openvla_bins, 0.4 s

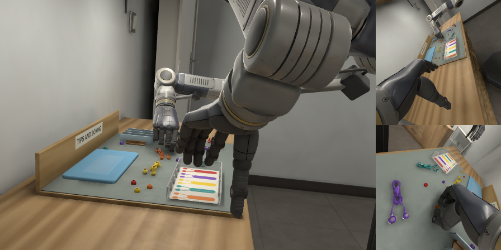R -55 81 1087, -7 99 16, 17 17 -97, 7, tips 17 31 106, 18 63 108, 6 43 74, -10 40 66, -21 39 60. L 43 74 481, -14 91 39, 28 41 -87, 96, tips 15 12 123, 21 -106 124, 4 -106 125, -13 -107 122, -28 -104 102. Base. Camera 313, 8 -98 -21

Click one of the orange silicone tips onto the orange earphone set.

125 121 127 128 128 128 21 128 128 128 128 128 128 128 128 128 128 128 128 128 128 128 128 128 128 128 128 128 255 128 128 128 128 128 128 128 128 128 128 128 128 128 128 128 128 128 128
